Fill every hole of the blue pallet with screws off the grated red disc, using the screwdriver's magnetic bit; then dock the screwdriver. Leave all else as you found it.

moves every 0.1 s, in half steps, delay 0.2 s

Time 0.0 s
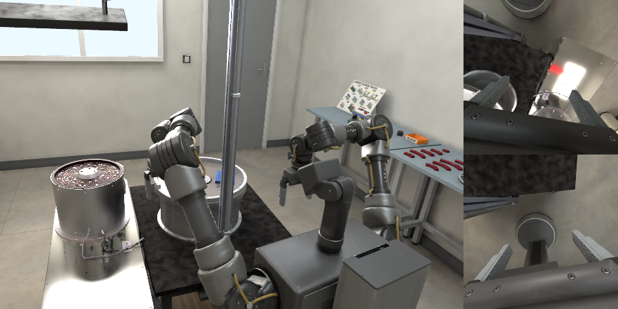C523 R567662523500600500587500549110e628597538 L454655512500600500413500451110e471592450

hold
B497500500
B488500500
B477500500
B466500500
B456500500
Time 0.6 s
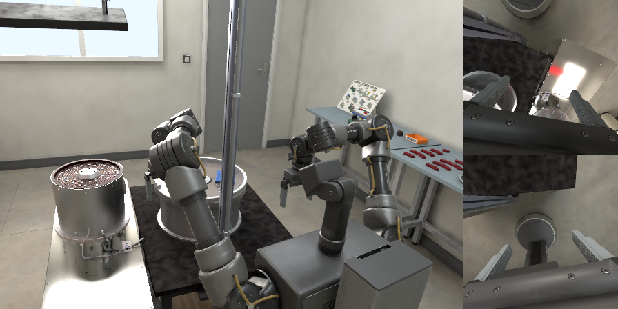C523 R568662521500600500587500549110e629597537 L456656510500600499413500451110e472592448

B448500501
B441500501
B437500501
B435500500
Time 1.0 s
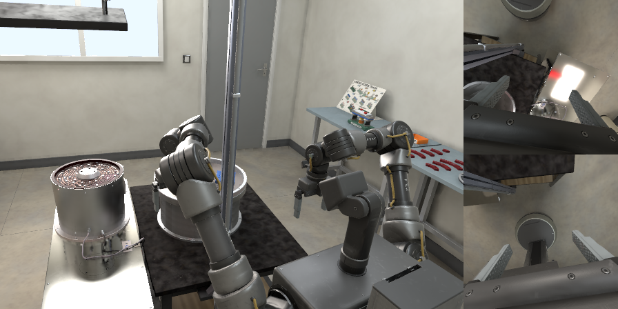C523 R579662503500600500587500549110e638597521 L466655492500600500413500451110e481592432

B435500500
B438500500
B442500501
B448500501
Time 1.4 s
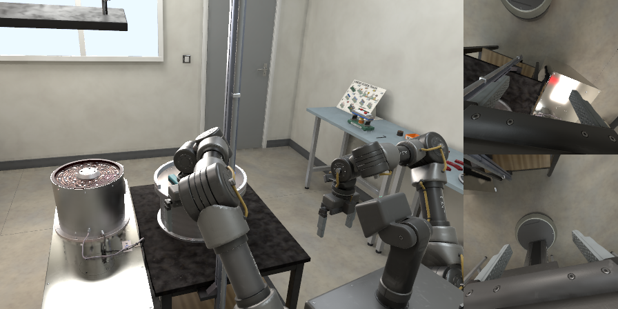C523 R593661478500600500587500549110e652597496 L480655466500600500413500451110e495592408

B457500500
B466500500
B478500500
B489500500
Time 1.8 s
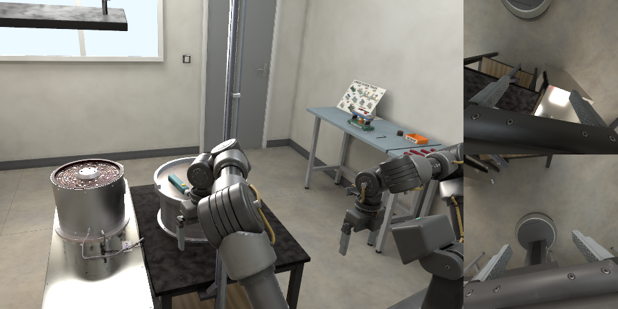C523 R603661459500600500587500549110e663597477 L491655447500600500413500450110e506592388

B498500498
B500500491
B500500482
B500500474
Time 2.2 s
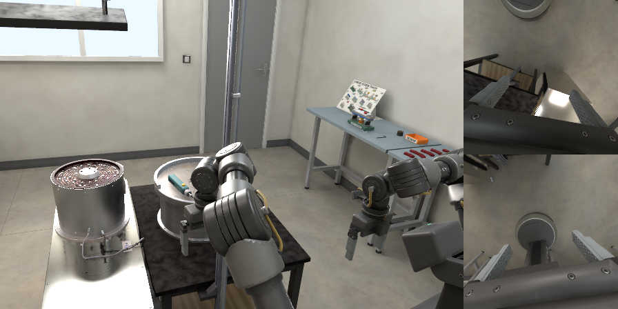C523 R605662456500600500587500549110e666597471 L493655445500600500413500451110e509592382

L506496500 B500500467
R502500500 B500500460
B501500452
R502500500 B501500445
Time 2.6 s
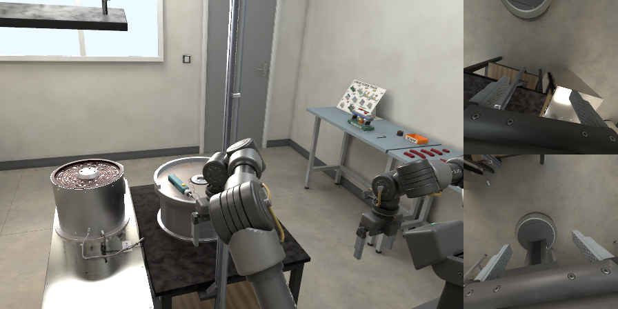C523 R614662456500600500591500541110e674597467 L501655455500600500409500458110e511592390

B500500441
B500500435
B500500429
L502500500 B500500426
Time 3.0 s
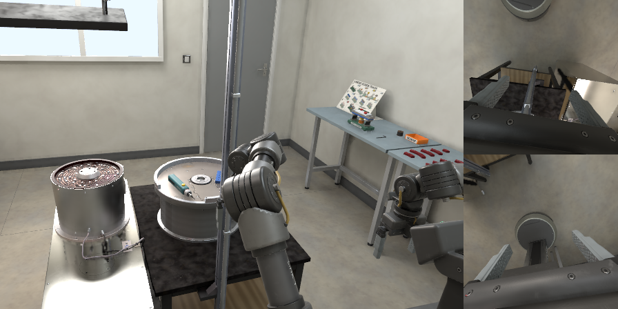C523 R630662456500600500597500525110e691597457 L518655474500600500403500474110e518592407

B500500424
L502500500 B500500420
B500500417
B500500418
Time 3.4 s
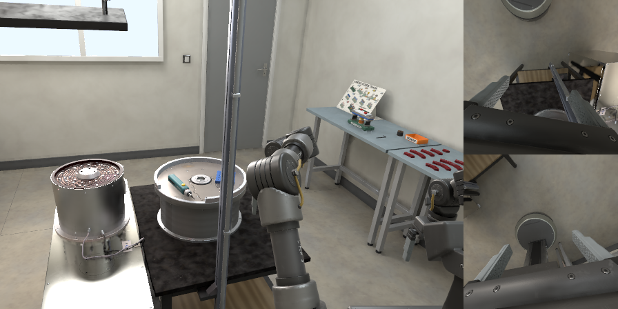C523 R652662451500600500600500503110e711597439 L547655494500600500400500497110e531592428

B500500418
B500500419
B500500419
B500500421
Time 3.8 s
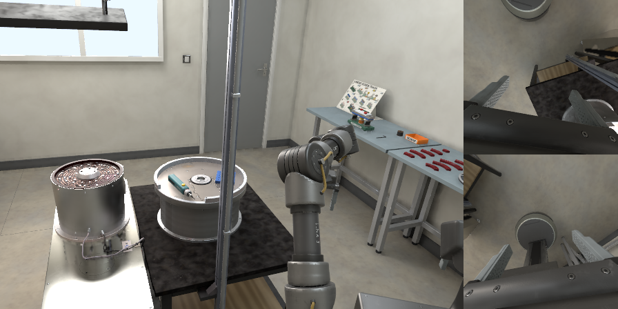C523 R673662439500600500598500478110e727597413 L583655507500600500402500522110e550592448

B500500425
B500500429
B500500434
B500500440
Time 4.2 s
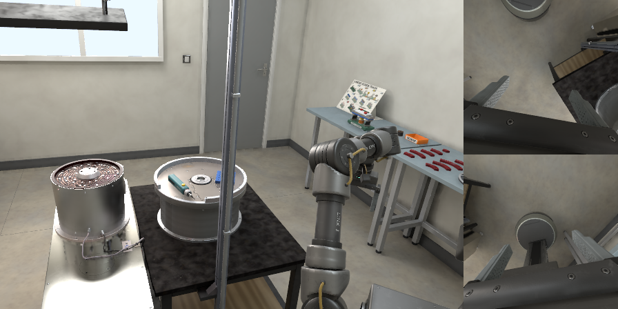C523 R690662424500600500590500456110e737597385 L618655511500600500410500544110e573592461

B500500445
L498500500 B500500453
B500500459
B500500466
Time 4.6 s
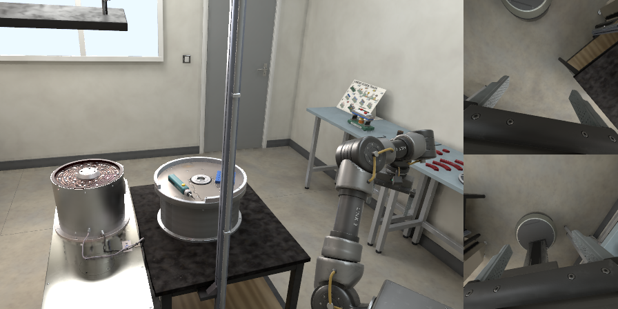C523 R700662410500600500580500440110e739597363 L645655508500600500420500559110e593592468

B500500474
R500500502 L498498502 B500500482
L496500502 B500500490
R498500502
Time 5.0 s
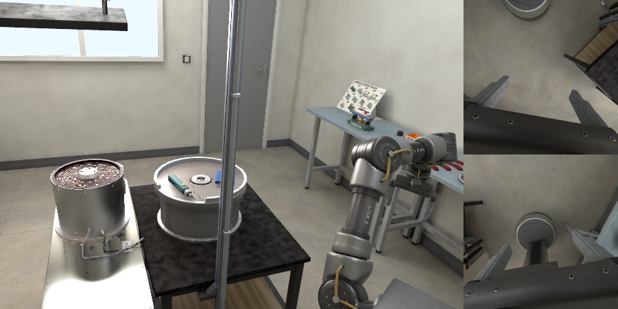C523 R705662402500600500574500433110e739597350 L659655505500600500426500567110e604592470

B503500502
B506500504
B510500505
B513500506
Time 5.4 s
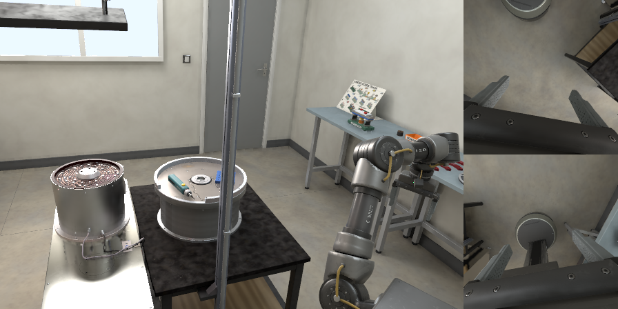C523 R705661402500600500574500432110e739597348 L660655505500600500426500567110e606592470

B517500508
B520500510
B523500511
L500500502 B526500512
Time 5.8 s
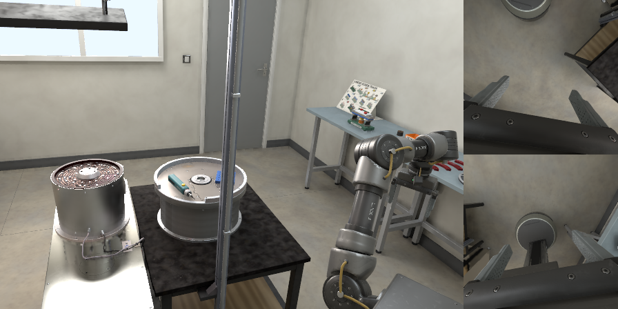C523 R709662408500600500575500434110e743597354 L661655511500600500425500566110e608592474

B530500514
B533500515
B536500517
B539501519
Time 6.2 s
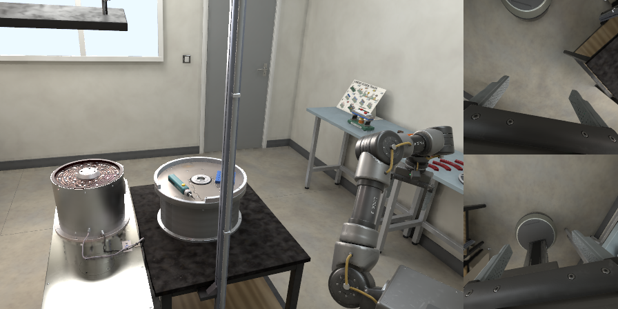C523 R715662420500600500577500437110e750597367 L663655521500600500422500563110e611592482

B541501520
B545501519
B548501520
B551501523
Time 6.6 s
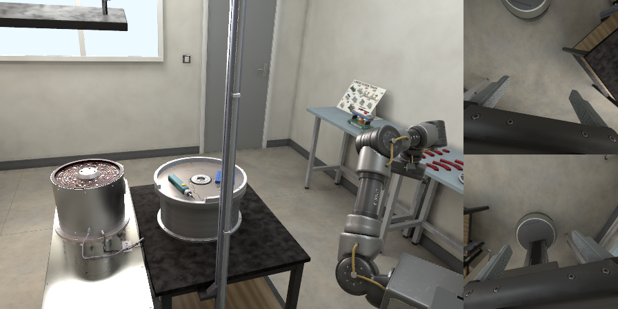C523 R723662439500600500581500441110e761597387 L665655537500600500419500558110e615592494

R500500502 B553501524
L498502502 B555501525
B558501526
B560501527
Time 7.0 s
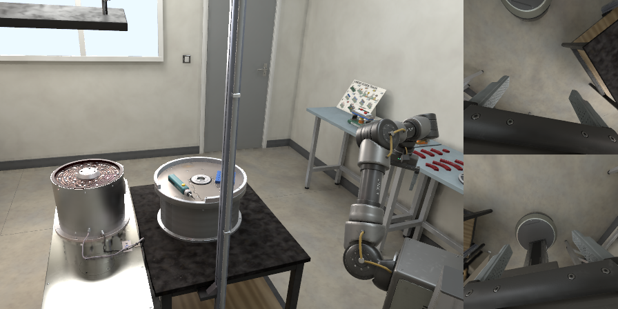C523 R732662463500600500585500447110e773597414 L668655557500600500415500553110e621592511

B562502528
B564502530
B565502529
B566502529
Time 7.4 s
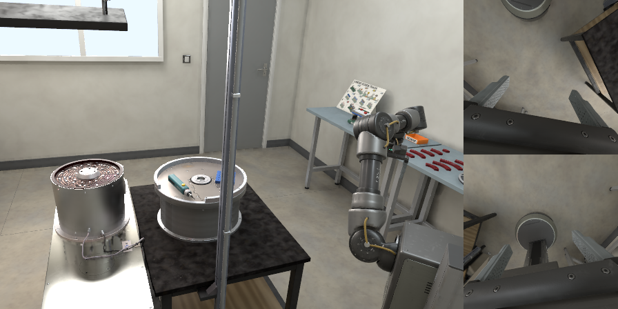C523 R740662493500600500589500455110e785597446 L668655581500600500411500545110e625592530

B569502530
B571502531
B572502532
B573502532
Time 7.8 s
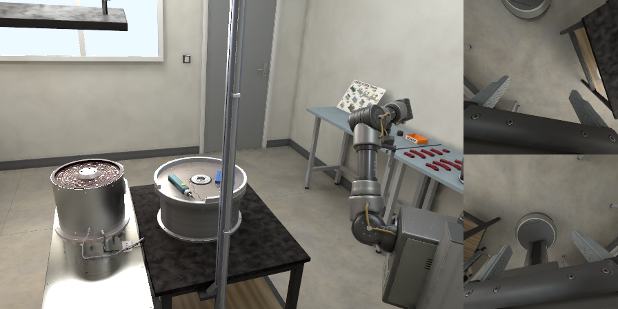C523 R746662526500600500593500463110e795597484 L666655607500600500407500537110e628592553

B573502532
B574503534
B576503535
B575502532
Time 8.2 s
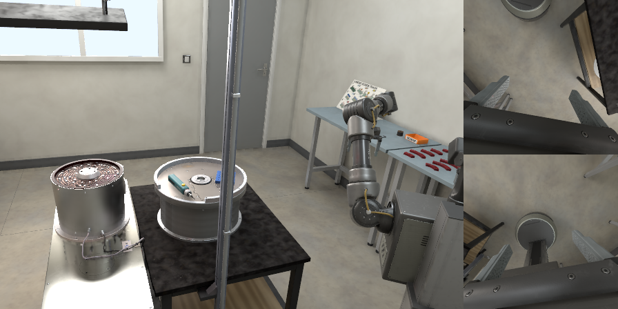C523 R749662563500600500596500472110e802597525 L661655636500600500404500527110e629592577

B576502532
B575503534
B576503535
B576503533
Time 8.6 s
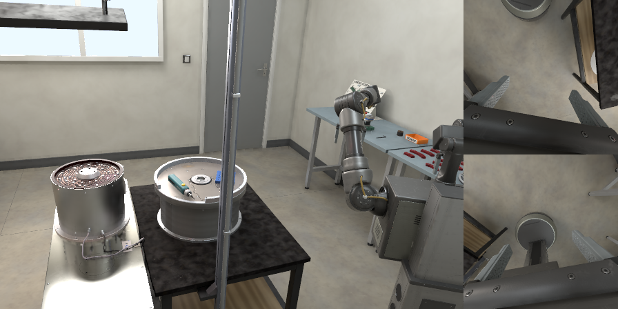C523 R748662602500600500598500483110e805597569 L654655665500600500401500517110e627592603

B576502532
B575502532
B575503534
B574503534
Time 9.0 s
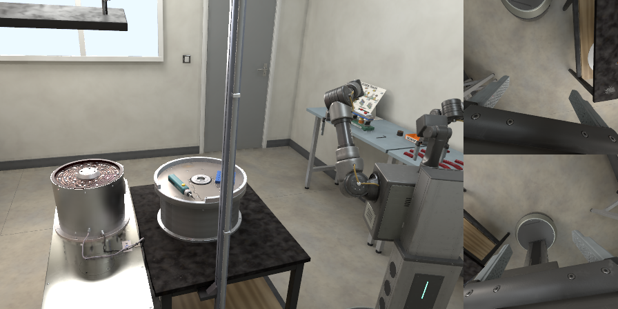C523 R743662640500600500600500493110e803597614 L643656693500600500400500507110e623592629

B573502531
B572502530
B570502532
B568503531
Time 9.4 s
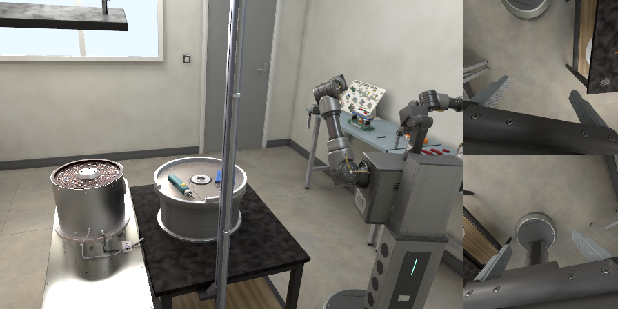C523 R734662676500600500600500503110e797597657 L629655719500600500400500497110e616592653

B568502530
B566502528
B565502528
B563502528
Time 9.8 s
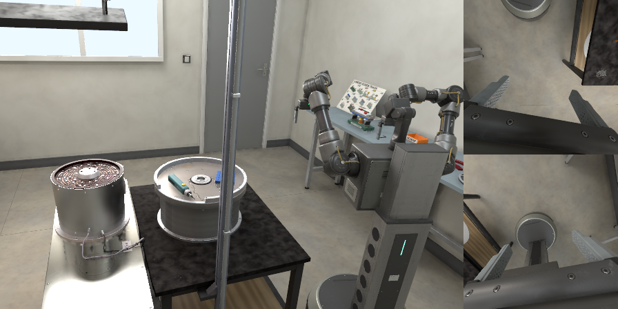C523 R723662709500600500599500513110e787597696 L614655741500600500401500487110e607592675

B561502527
B557502525
B556502524
B555502523
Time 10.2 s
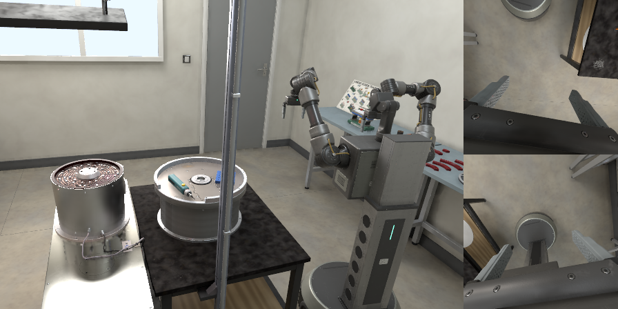C523 R710662738500600500598500521110e775597731 L599656761500600500402500478110e598592694

B552502522
B548501520
B546501518
L504496496 B544501518
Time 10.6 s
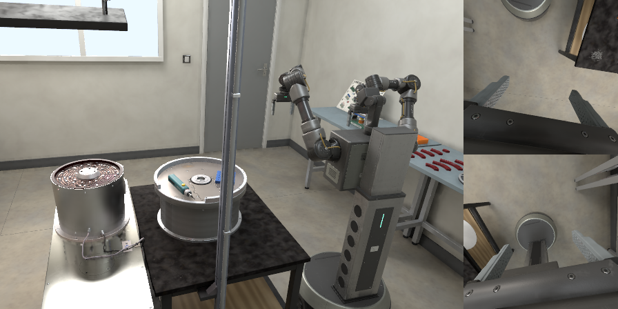C523 R697662762500600500596500529110e761597760 L584656776500600500404500471110e588592710

L502498500 B540501517
B537501515
B534501513
B531501511
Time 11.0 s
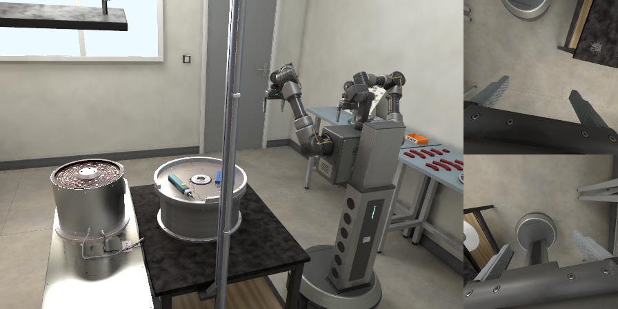C523 R685662780500600500594500534110e750597783 L572655787500600500406500465110e580592722

B527500509
B524500508
B521500508
B518500508
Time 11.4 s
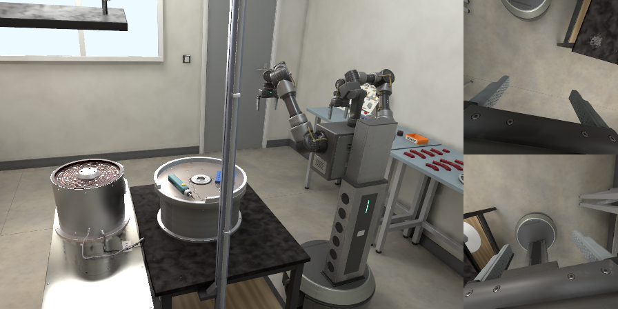C523 R677662792500600500593500538110e740597798 L564655795500600500408500462110e573592731

B515500506
B511500505
B508500505
B505500504
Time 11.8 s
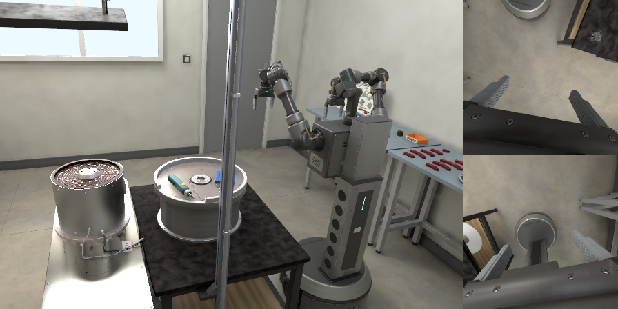C523 R672662799500600500592500540110e735597807 L559655800500600500408500460110e569592736

B503500503
B507500504
B516500506
B527500507
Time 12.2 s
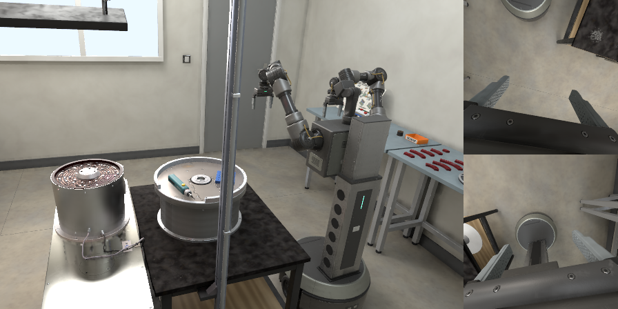C523 R671662801500600500591500540110e733597810 L557655801500600500409500459110e568592737

B536500508
B544500510
B551501513
B558501516
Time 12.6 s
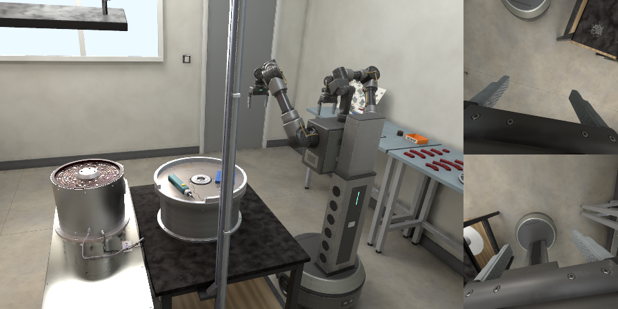C523 R662662812500600500590500543110e726597821 L549655809500600500410500457110e562592744

B563501516
B567501517
B568501519
B568501519
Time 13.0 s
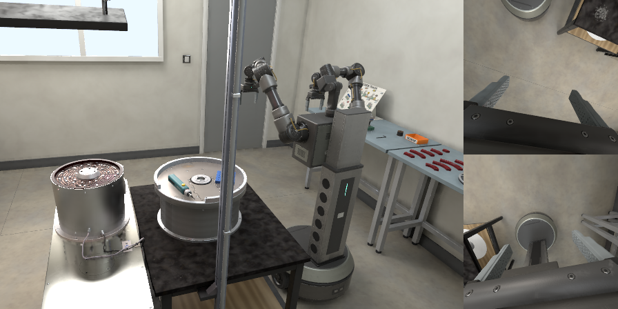C523 R646661835500600500588500547110e710597846 L533655826500600500412500452110e550592761

B566501519
B563501518
B560501517
B554501515
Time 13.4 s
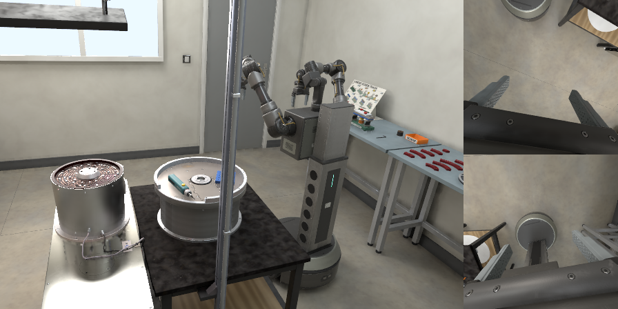C523 R625662860500600500585500552110e689597874 L513655844500600500415500447110e534592781

B548501513
B539500511
B531500508
B521500506
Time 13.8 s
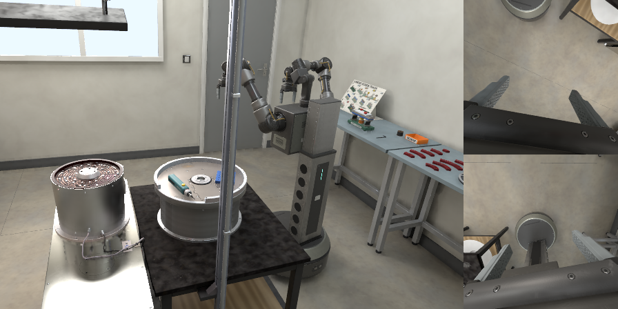C523 R608662879500600500583500556110e670597897 L497656858500600500417500444110e520592796

B511500504
hold
hold
hold
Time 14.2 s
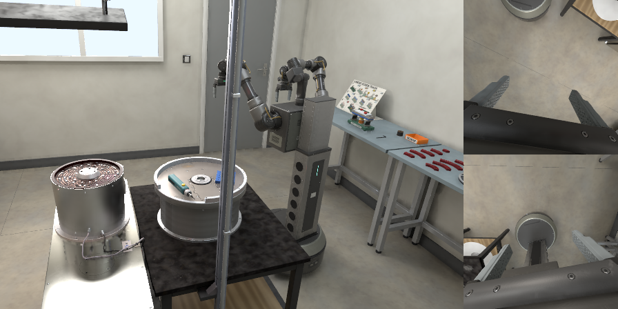C523 R603662885500600500582500557110e663597905 L492656863500600500418500443110e515592802

hold
hold
hold
hold
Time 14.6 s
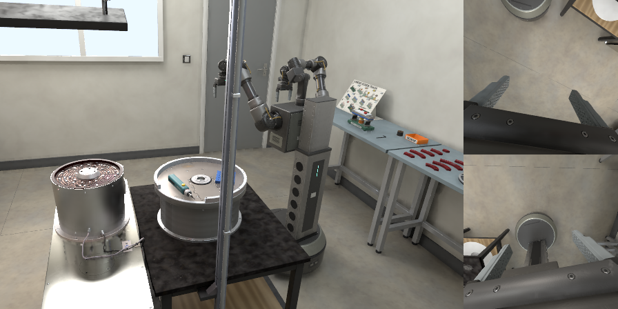C523 R603662884500600500582500557110e662597905 L492655862500600500418500442110e515592802

hold
hold
hold
R500498500 L500498500
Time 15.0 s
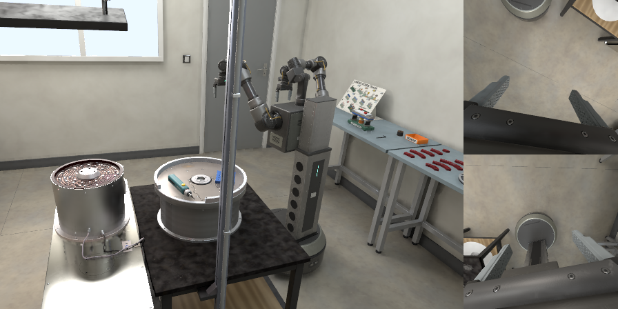C523 R603662884500600500582500557110e662597905 L492655862500600500418500442110e514592802

R500494500e500494500 L500494500e500494500
R500486500e500486500 L500486500e500486500
R500480500e500478500 L500478500e498478500
R500474500e500472502 L500472498e498472500
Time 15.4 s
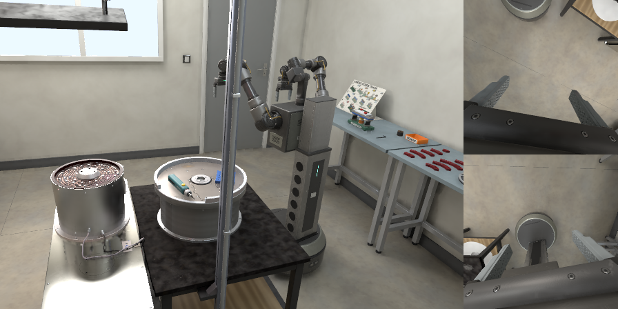C523 R603661884500600500582500557110e662596905 L492654862500600500418500442110e515591802

R500466498e500466502 L500466498e498466498
R502460498e500462500 L500460500e500460500
R502454500e500456498 L500454500e504456502
R500448500e502454496 L502448500e508454504
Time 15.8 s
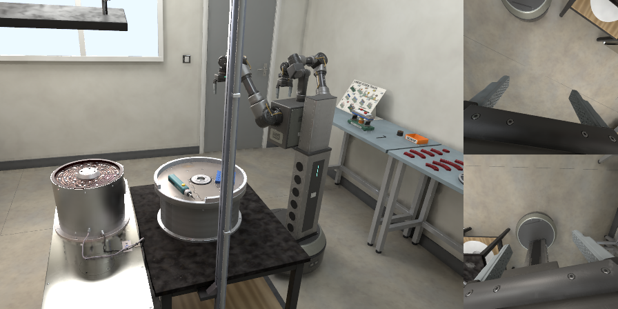C523 R603654884500600500582500557110e662590905 L492648862500600500418500442110e515586802

R500450500e500454494 L502450500e508456504
R500456500e500458498 L500456500e504458502
R500460500e500460500 L500462500e500460500
R500460500e500460500 L500460500e498460500
